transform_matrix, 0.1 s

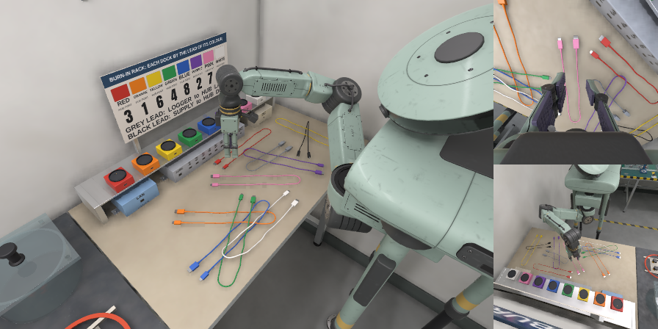R 646 6 990, 1 1 -100, 62 -79 0, 36. Base. Camera 123 525 1582, 49 -56 -67, -76 -66 -1
matrix: 0.788 0.615 0.009 0.646 0.615 -0.788 0.007 0.006 0.012 0.000 -1.000 0.990; gripper: 0.036
base: 0.000 0.000 0.000

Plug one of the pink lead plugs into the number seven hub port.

matrix: 0.789 0.614 -0.001 0.645 0.614 -0.789 -0.003 0.004 -0.003 0.002 -1.000 0.990
